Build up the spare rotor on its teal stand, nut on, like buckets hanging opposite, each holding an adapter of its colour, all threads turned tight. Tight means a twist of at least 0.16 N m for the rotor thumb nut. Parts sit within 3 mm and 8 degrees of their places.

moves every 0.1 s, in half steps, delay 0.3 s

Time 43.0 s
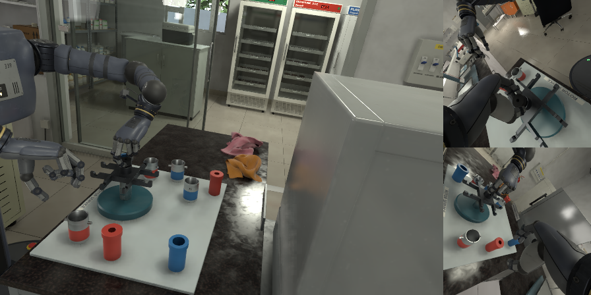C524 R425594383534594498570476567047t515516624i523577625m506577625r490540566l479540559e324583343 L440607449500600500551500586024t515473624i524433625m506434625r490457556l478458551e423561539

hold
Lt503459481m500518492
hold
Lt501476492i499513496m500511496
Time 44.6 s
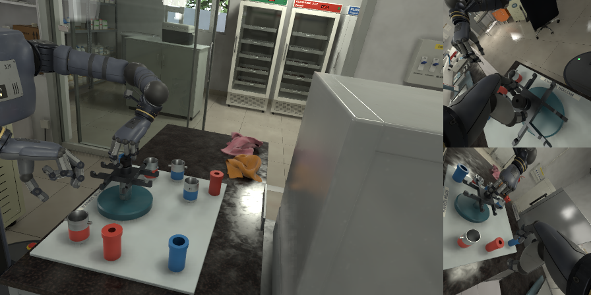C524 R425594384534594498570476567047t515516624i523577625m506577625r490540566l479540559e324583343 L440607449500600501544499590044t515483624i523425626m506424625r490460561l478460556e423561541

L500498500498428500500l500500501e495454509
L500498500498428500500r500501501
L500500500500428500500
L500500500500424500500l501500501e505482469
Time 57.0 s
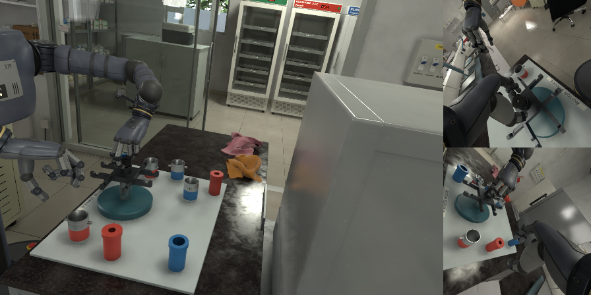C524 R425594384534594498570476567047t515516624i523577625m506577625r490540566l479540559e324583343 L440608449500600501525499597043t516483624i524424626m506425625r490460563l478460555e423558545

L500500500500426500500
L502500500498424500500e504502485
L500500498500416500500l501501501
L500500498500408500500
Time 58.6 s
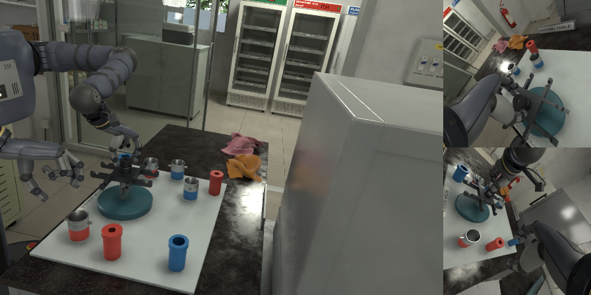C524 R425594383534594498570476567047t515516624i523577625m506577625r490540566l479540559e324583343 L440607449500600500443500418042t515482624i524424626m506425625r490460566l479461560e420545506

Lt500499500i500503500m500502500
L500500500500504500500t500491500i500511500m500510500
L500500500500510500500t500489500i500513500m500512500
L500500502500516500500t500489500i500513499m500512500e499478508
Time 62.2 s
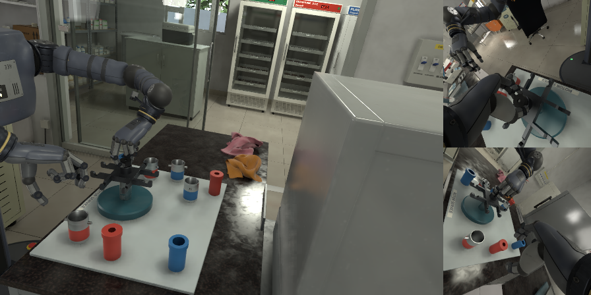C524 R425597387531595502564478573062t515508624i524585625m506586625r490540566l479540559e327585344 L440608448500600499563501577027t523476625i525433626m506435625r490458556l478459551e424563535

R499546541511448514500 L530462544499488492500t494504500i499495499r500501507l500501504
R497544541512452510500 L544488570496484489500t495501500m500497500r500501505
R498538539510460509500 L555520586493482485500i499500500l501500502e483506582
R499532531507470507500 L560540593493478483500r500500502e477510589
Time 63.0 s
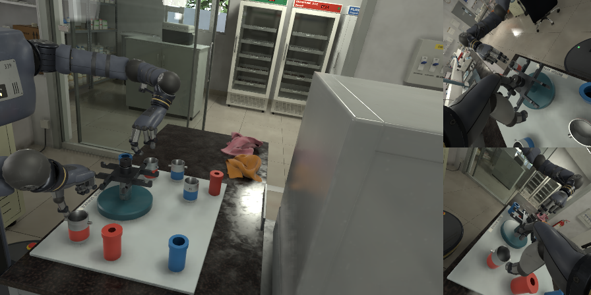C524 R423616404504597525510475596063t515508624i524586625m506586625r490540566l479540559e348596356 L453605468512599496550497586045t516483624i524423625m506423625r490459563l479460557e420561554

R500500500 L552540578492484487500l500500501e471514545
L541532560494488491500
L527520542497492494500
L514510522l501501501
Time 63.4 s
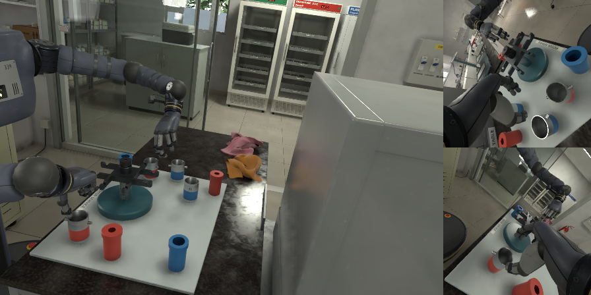C524 R422618406502596527504473596063t515508624i524586625m506586625r490540566l479540559e350597358 L467615488526596493534498594045t515483624i524423625m506423625r490459566l478460558e413567570

L505504507500500498500
hold
hold
R500510500
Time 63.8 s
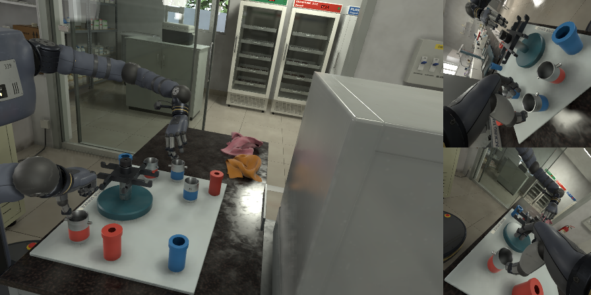C524 R422618406502596527505473596063t515508624i524586625m506586625r490540566l479540559e350597358 L474620498531595491528500596045t515483624i524423625m506423625r490459566l478461559e409569575

R500522500
R500534500
R500538500500502500500
R498538500
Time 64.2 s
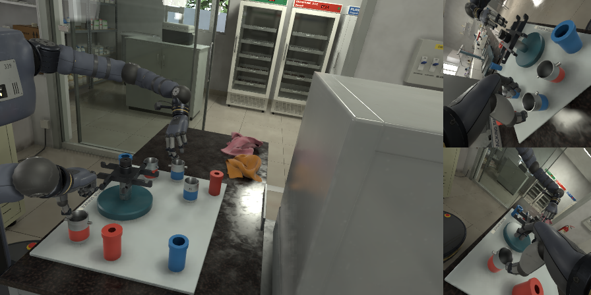C524 R422619406502596527505473596063t515508624i524586625m506586625r490540566l479540559e349597358 L474620498531595491528500596045t515483624i524423625m506423625r490459566l479461560e409569575

R498534500
R500528500
R500520500
hold
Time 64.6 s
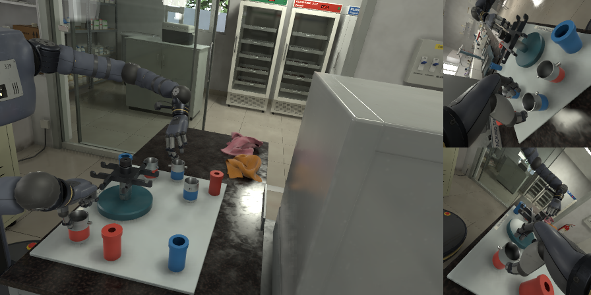C524 R422627406502596527506473596063t515508624i524586625m506586625r490540566l479540559e348600359 L474620498531595491528500596045t515483624i524423625m506423625r490459566l479461560e409569575

hold
hold
R500500500
Rt500506500i500496500m500496500
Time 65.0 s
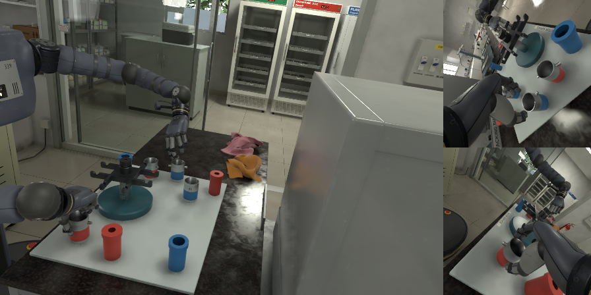C524 R422631406502596527506473596063t515508624i524586625m506586625r490540566l479540559e347602360 L474620498531595491528500596045t515483624i524423625m506423625r490459566l479461560e409569575

Rt500514500i500488500m500488500
Ri500488500m500488500
Rt500507500i500488500m500488500
Rt501507499i499497499m500498499
Rt502525495i498491498m500491497r500500498l500500498
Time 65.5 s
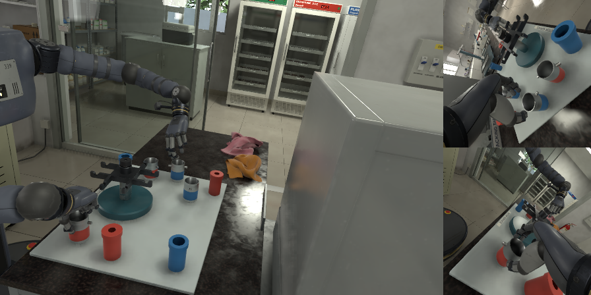C524 R422631406502596527506473596049t515515624i524579626m506579625r490540566l479540559e347602360 L474620498531595491528500596045t515483624i524423625m506423625r490459566l479461560e409569575

Rt504542487i498484496m500485494r500500497
Rt504543485i498480495m500481493l501500497
R500496500t505544484i498477494m499478492r500500497
R500486500r500500497l501501498
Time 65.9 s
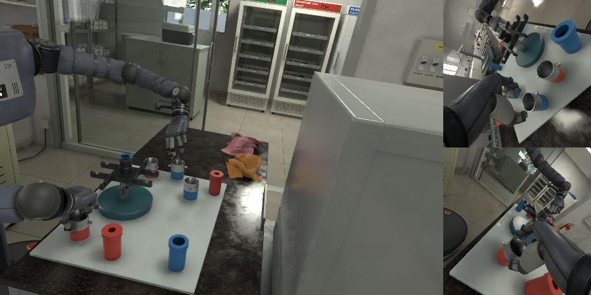C524 R422631406502596527506473596046t515517624i524577625m506577625r490540565l479540558e347602360 L474620498531595491528500596045t515483624i524423625m506423625r490459566l479461560e409569575

R500472500500502500500m499478493r500500497l500500498
R500454502498510502500m500478493r500500497l500500498
R499436504496520503500
R498424511495536505500r500501497l500501498
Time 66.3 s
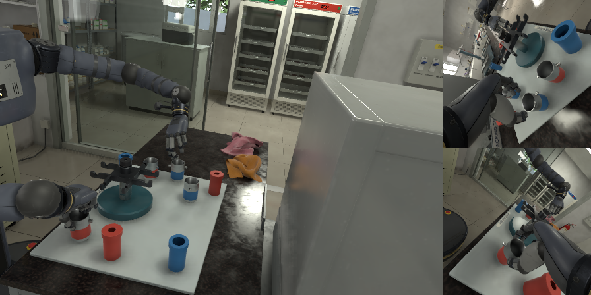C524 R422629406502596527506473596043t515518624i524575625m505577625r490540561l479540555e347601359 L474620498531595491528500596045t515483624i524423625m506423625r490459566l479461560e409569575

R497422517493548505500
R498426527493554505500
R498434537495558505500t504544483m500479493r499501499l500501499
R498444547496558503500
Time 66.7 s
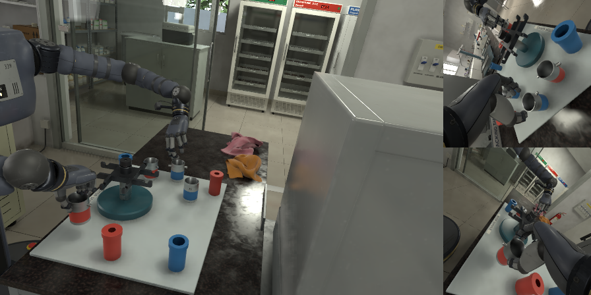C524 R422615407504597522527477594043t515518624i524575625m506576625r491541558l479541553e345598356 L474620498531595491528500596045t515483624i524423625m506423625r490459566l479461560e409569575

R495456556496558503500
R496468561496560503500r500501499l500500499
R497476565496560501500
R498484569498558498500
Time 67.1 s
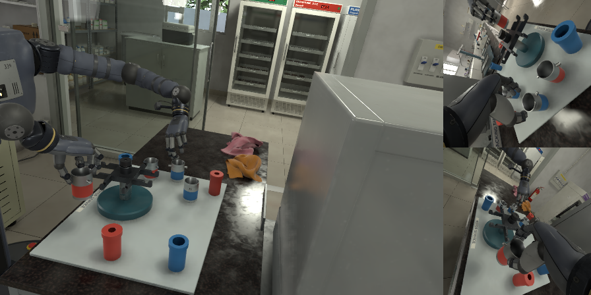C524 R422602416509598515564483575043t515518624i524575625m506576625r490542557l478542552e343593352 L474620498531595491528500596045t515483624i524423625m506423625r490459566l479461560e409569575

R498488571499558496500
R498490573499558496500
R498492573501556496500
R498494569501548494500
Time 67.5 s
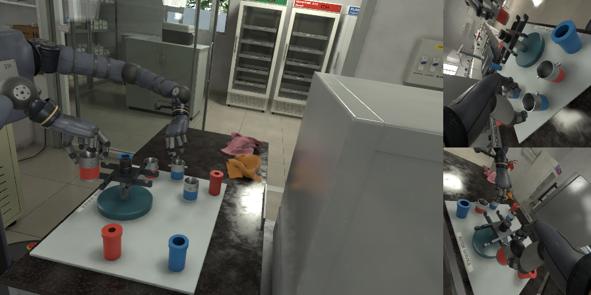C524 R421597430514599507590484540043t515518624i524575625m506576625r490542556l478542551e353593357 L474620498531595491528500596045t515483624i524423625m506423625r490459566l479461560e409569575

R498498561499540494500
R499508543499528496500
R498516525502518498500
R499514508
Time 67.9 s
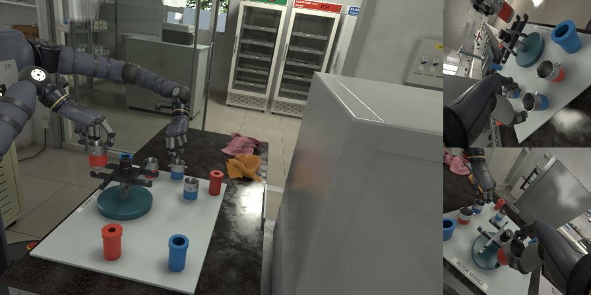C524 R421596446520598500598480502043t515518624i524575625m506576625r490542556l478542551e372597376 L474620498531595491528500596045t515483624i524423625m506423625r490459566l479461560e409569575

R498504500500502500500
hold
hold
R501504504499504504500e511488502
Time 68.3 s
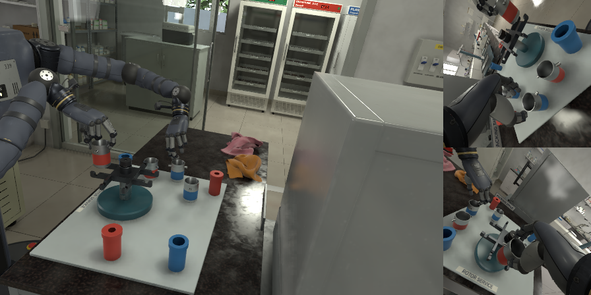C524 R421598451522598499597478491043t515518624i524575625m506576625r490542556l478542551e377599386 L474620498531595491528500596045t515483624i524423625m506423625r490459566l479461560e409569575

R503508506497506509500e517480503
R503514504499504506500e508488499
R500520500
R498532498
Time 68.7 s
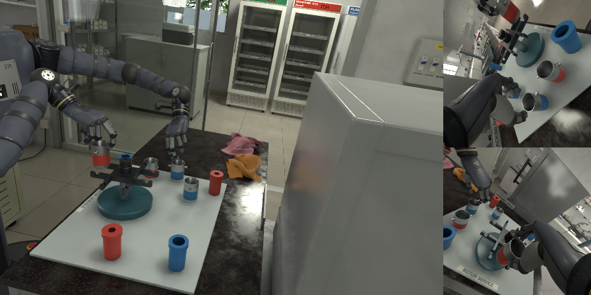C524 R421599451519598497597480489043t515518624i524575625m506576625r490542556l478542551e378598386 L474620498531595491528500596045t515483624i524423625m506423625r490459566l479461560e409569575

R498542500
R500548500
R500546500
R500536500
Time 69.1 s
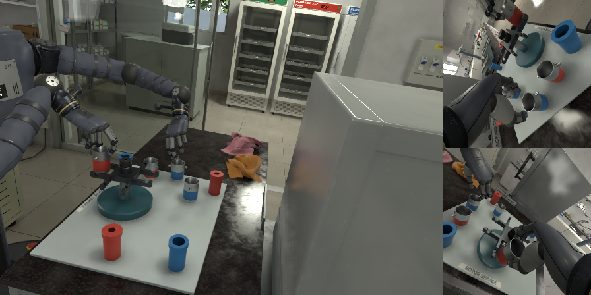C524 R421605451517598497598482487043t515518624i524575625m506576625r490542556l478542551e377598385 L474620498531595491528500596045t515483624i524423625m506423625r490459566l479461560e409569575

R500524500
R500516500
R498514500
hold
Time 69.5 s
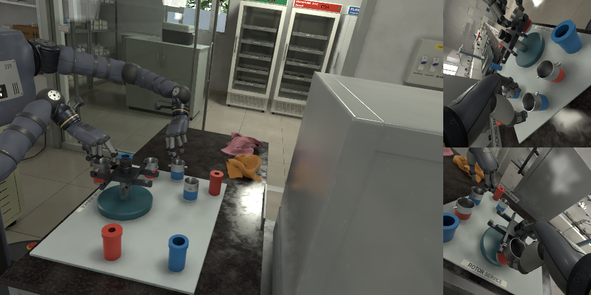C524 R421614451517598497598482488043t515518624i524575625m506576625r490542556l478542551e373602383 L474620498531595491528500596045t515483624i524423625m506423625r490459566l479461560e409569575

R500502500
hold
hold
Rt502523494i499489498m500489497 L500512498t500509500i500491500m500491500
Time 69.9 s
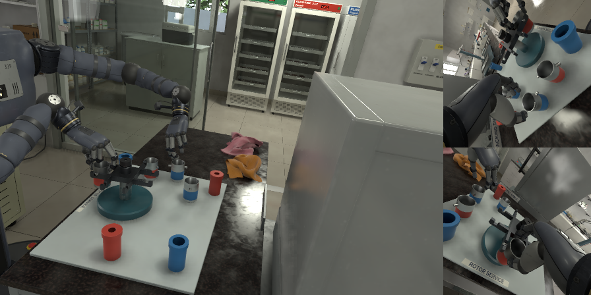C524 R421616451517598497598482488043t515518624i524575625m506577625r490542556l478542551e371604383 L474620498531595491528500596045t515483624i524423625m506423625r490459566l479461560e409569575

Rt500499500i500499500m500499500 L500526498
Rt500499500i500501500m500501500 L500536500
R498498500t500498500i500503500m500503500 L500536500
R498484500t500498500i500504500m500504500 L500532500
R500466498t500494500i500506500m500505500r500499502l500499501 L500522500
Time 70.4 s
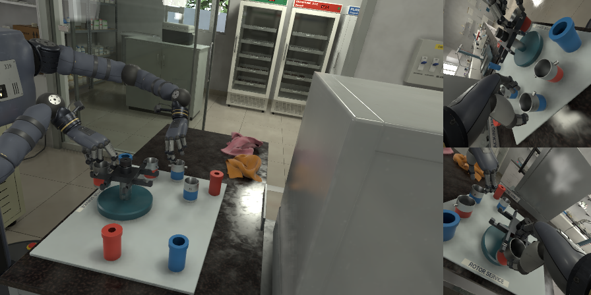C524 R421616451517598497598482487046t515515624i525576625m506577625r490542556l478542551e371604383 L474624498531595491528500596060t515491624i524415625m506416625r490459566l479461560e409570574

R501448484498492498500t500497500i499504500m500503500r500497503l501497503e516470485
R502438465497484496500t500499500i499500500m500499500r500499506l501498505e503460459 L500502500
R502450431495476497500t500502500r500499504e466462419
R503470400493466495500r500500503l500500502e422464385
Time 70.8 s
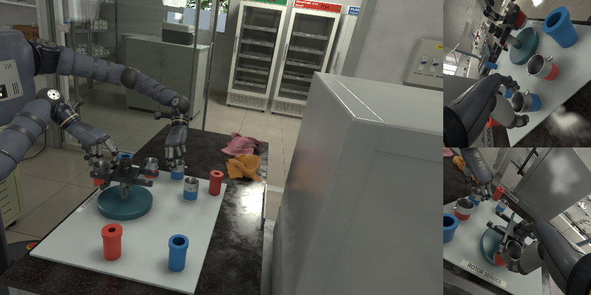C524 R421611451518598497598482488056t515511624i525581625m506582625r490542557l478541551e373602383 L474630498531595491528500596062t515492624i524414625m506414625r490459566l479461560e409574574

R503480386493460493500r500500502l500500502e391456372
R503482386491458493500t500501500r500500502e379444383
R505482388489456494500r500500502
R506482390488454492500r500500502l501500502
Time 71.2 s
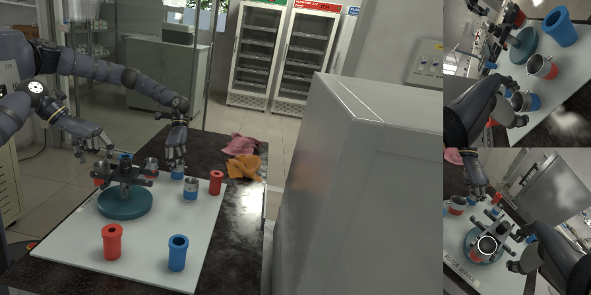C524 R422602434522598497597479511053t515512624i524580625m506581625r490540562l478539556e365594366 L474630498531595491528500596062t515492624i524414625m506414625r490459566l479461560e409574574

R505482388488456492500r500500502
R505482388490460491500r500500502
R505482400493466493500l500500501
R504486414493474495500
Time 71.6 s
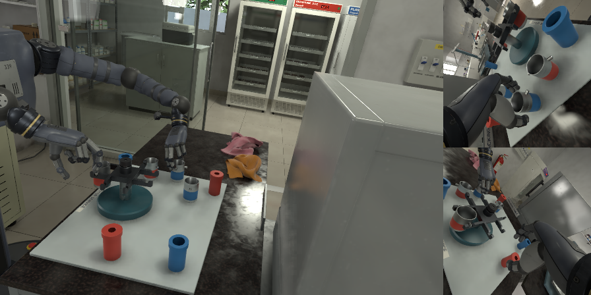C524 R423598409528596497586476544053t515513624i524580625m506580625r490540565l479539558e339580345 L474630498531595491528500596062t515492624i524414625m506414625r490459566l479461560e409574574

R503490437493482495500
R503494459495488497500
R501496480
hold
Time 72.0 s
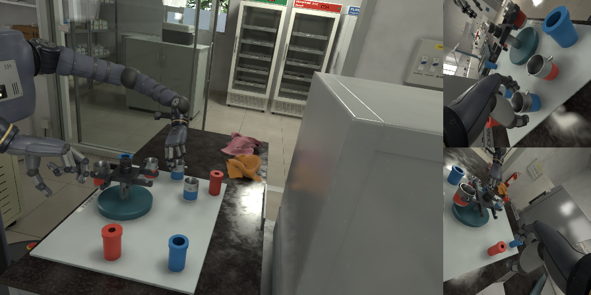C524 R425594387533594498573476564053t515513624i524580625m506580625r490540566l479539559e322569339 L474630497531595491528500596062t515492624i524414625m506414625r490459566l479461560e409574574

hold
R500502502
hold
hold
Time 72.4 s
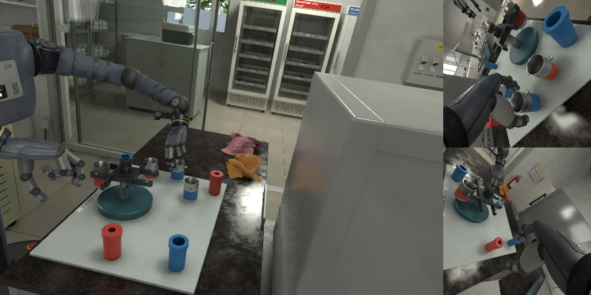C524 R425593383534594498570476567053t515513624i524580625m506580625r490540566l479539559e320568338 L474630498531595491528500596062t515492624i524414625m506414625r490459566l479461560e409574574

Lt500490500i500509500m500508500
Lt500487500i500512500m500512500
Lt500487500i500512500m500512500
Lt500494500i500511500m500511500
Lt501486498i499506499m500505499r500500499l500499499
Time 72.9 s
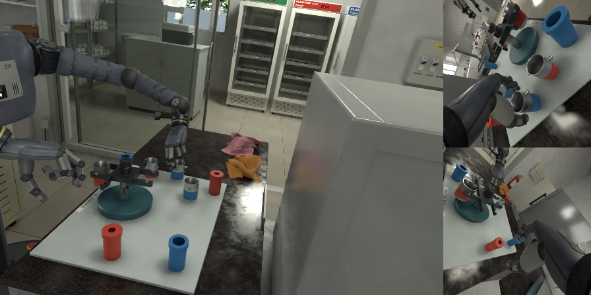C524 R425594383534594498570476567053t515513624i524580625m506580625r490540566l479539559e320568338 L474630498531595491528500596053t515487624i524419625m506419625r490459566l479461560e409574574

Lt502469492i498512497m499511496r500500497l500500497
Lt504455484i498518495m499517493
Lr500500497l501500497
L500492500t504457484i498523494m500522492r500500497l501499497
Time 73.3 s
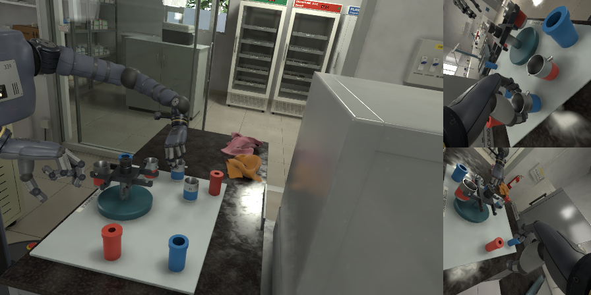C524 R425594384534594498570476567053t515513624i524580625m506580625r490540566l479539559e320568339 L474630497531595491528500596044t515484625i524426626m507425626r490459566l479461559e409574574

L500478500
L500460498r500500497l500500498
L495444495r500500497l500500498e503472506
L489430482500502500500e505468503
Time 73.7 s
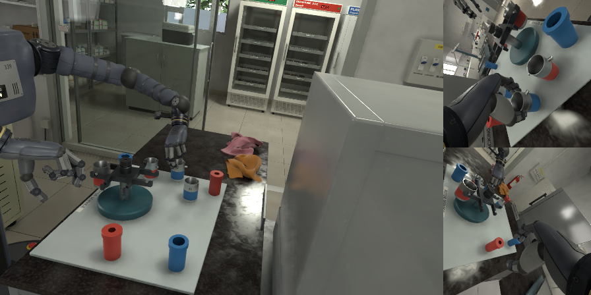C524 R425594384534594498570476567053t515513624i524580625m506580625r490540566l479539559e321568339 L474629498531595491528500596042t515482624i524425625m507424625r490459562l479460555e409574574

L480420463500504500500t505457483r500499497l500499498e511466494
L470422444500504500500e516468485
L464430429500504500500e518472477
L456440420500504502500r499499499l500499499e521472470
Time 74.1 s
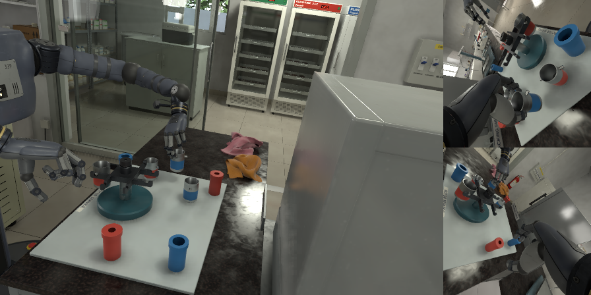C524 R425594384534594498570476567053t515513624i524580625m506580625r490540566l479539559e321568339 L472616495531595491529500596042t515482624i525425625m507424625r491460559l479460553e410568575

L455446416500504500500
L455448414498506500500
L453448415498506500500
L453450415500506500500
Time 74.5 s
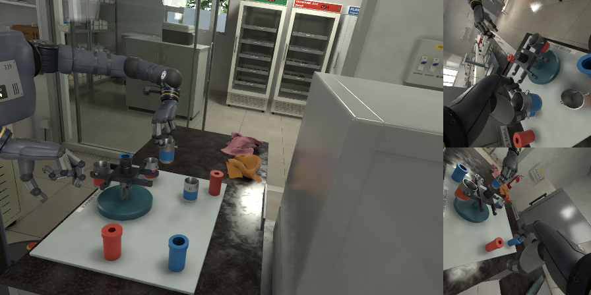C524 R425594384534594498570476567053t515513624i524580625m506580625r490540566l479539559e321568339 L464601479531595490532499595042t515482624i525425625m507424625r490458557l479459551e413562570

L453452413500506500500e524468441
L452458411e520464438
L450466409498504500500
L450482409498506500500
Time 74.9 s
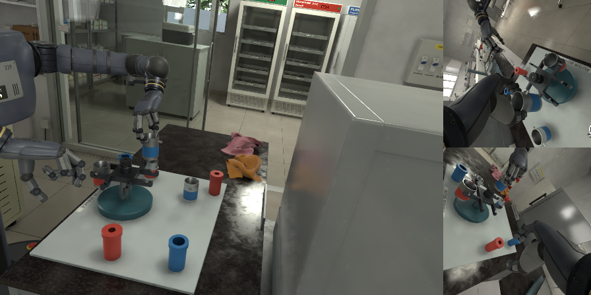C524 R425594384534594498570476567053t515513624i524580625m506580625r490540566l479539559e321568338 L454590459530595488537500593042t515482624i525425625m507424625r490458556l478459551e419557559

L455504412
L462530431500502500500
L474550456500504500500e504514465
L488552478
